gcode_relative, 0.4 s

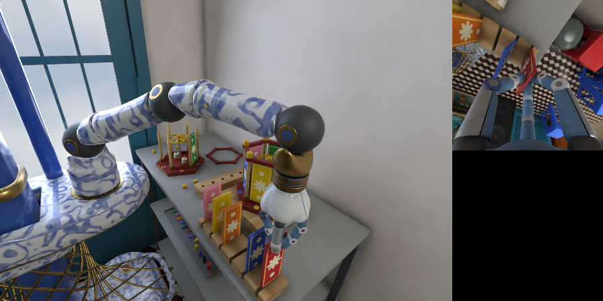R 331 -555 169, 0 0 -100, 0 -100 0, 8, tips 0 -14 147, 10 6 147, -8 5 147. Base. Camera 55 -745 542, 52 72 -46, 81 -58 2

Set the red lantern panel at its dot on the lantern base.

G91 G1 X-0.9 Y8.4 Z89.0 A-0.1 B0.0 C0.5 S3.6
M100 (thumb) 0.0 17.9 -10.1
M100 (index) -19.8 -12.6 -13.5
M100 (middle) 16.8 -10.2 -13.7
